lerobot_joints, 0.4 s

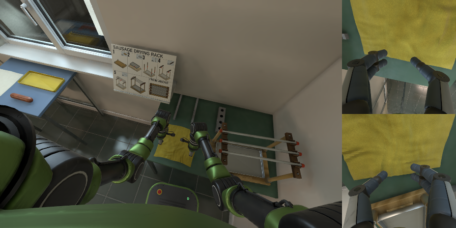R joints -22 8 66 13 -100 27, 434 -62 850, 18 -2 -98, 98 -9 18, 50, tips 0 -34 145, 12 33 146, -12 33 147. L joints -11 10 64 3 -103 5, 469 143 853, 19 -2 -98, -98 10 -19, 50, tips 0 34 145, 12 -33 147, -12 -33 147. Torso joints 836. Base. Camera 100 14 1825, 49 10 -86, 20 -98 0
{"right_j1.pos": -22.5, "right_j2.pos": 8.5, "right_j3.pos": 65.8, "right_j4.pos": 13.2, "right_j5.pos": -100.5, "right_j6.pos": 27.5, "right_grip.pos": 39, "right_thumb_x.pos": 0.0, "right_thumb_y.pos": -34.0, "right_thumb_z.pos": 145.3, "right_index_x.pos": 11.5, "right_index_y.pos": 32.7, "right_index_z.pos": 146.4, "right_middle_x.pos": -11.5, "right_middle_y.pos": 32.8, "right_middle_z.pos": 146.5, "left_j1.pos": -10.9, "left_j2.pos": 10.0, "left_j3.pos": 64.4, "left_j4.pos": 2.8, "left_j5.pos": -103.1, "left_j6.pos": 5.0, "left_grip.pos": 39, "left_thumb_x.pos": 0.0, "left_thumb_y.pos": 33.9, "left_thumb_z.pos": 145.1, "left_index_x.pos": 11.5, "left_index_y.pos": -32.8, "left_index_z.pos": 146.5, "left_middle_x.pos": -11.5, "left_middle_y.pos": -33.1, "left_middle_z.pos": 146.8, "t1.pos": 835.8, "forward.pos": 0.0, "left.pos": 0.0, "turn_left.pos": 0.0}

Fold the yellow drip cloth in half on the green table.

{"right_j1.pos": -22.1, "right_j2.pos": 10.5, "right_j3.pos": 63.7, "right_j4.pos": 13.5, "right_j5.pos": -100.0, "right_j6.pos": 27.5, "right_grip.pos": 40, "right_thumb_x.pos": 0.0, "right_thumb_y.pos": -34.1, "right_thumb_z.pos": 145.3, "right_index_x.pos": 11.5, "right_index_y.pos": 33.4, "right_index_z.pos": 146.3, "right_middle_x.pos": -11.5, "right_middle_y.pos": 33.1, "right_middle_z.pos": 146.4, "left_j1.pos": -11.0, "left_j2.pos": 10.0, "left_j3.pos": 64.4, "left_j4.pos": 2.7, "left_j5.pos": -103.2, "left_j6.pos": 5.2, "left_grip.pos": 40, "left_thumb_x.pos": 0.0, "left_thumb_y.pos": 34.0, "left_thumb_z.pos": 145.1, "left_index_x.pos": 11.5, "left_index_y.pos": -33.1, "left_index_z.pos": 146.4, "left_middle_x.pos": -11.5, "left_middle_y.pos": -33.2, "left_middle_z.pos": 146.7, "t1.pos": 835.7, "forward.pos": 0.0, "left.pos": 0.1, "turn_left.pos": 0.0}
